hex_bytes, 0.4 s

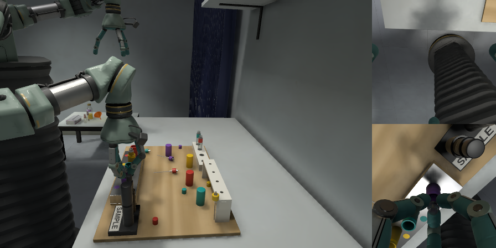R -147 312 507, 3 100 -2, -96 2 -26, 9, tips 0 -13 146, 11 6 146, -11 6 146. L -301 39 1012, 0 100 0, 61 0 -79, 142, tips 0 82 147, 71 -41 147, -71 -41 147. Base. Camera 400, 1 33 94, 100 -4 0

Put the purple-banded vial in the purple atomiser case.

7FF7F87F6800800800E247FA73684C8D789386F737879860800800800800800800000800800800800800800800800800800800800
